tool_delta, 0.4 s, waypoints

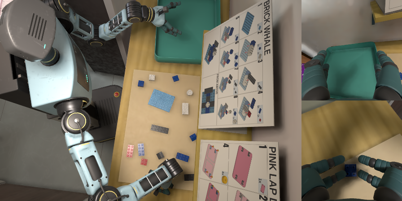R 19 1098 -177, -30 85 -44, -84 -1 55, 25, tips 19 -21 109, 19 20 109, -19 20 109, -19 -20 109. L 115 870 595, 87 47 17, 4 28 -96, 112, tips 19 66 131, 19 -66 131, -19 -66 131, -19 66 131. Base. Camera 1147, -1 97 23, 100 1 0

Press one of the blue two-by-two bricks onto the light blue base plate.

R499497505502500500501t500500500i500500500m500500500r500500500 L500500500500500500500 B500500500
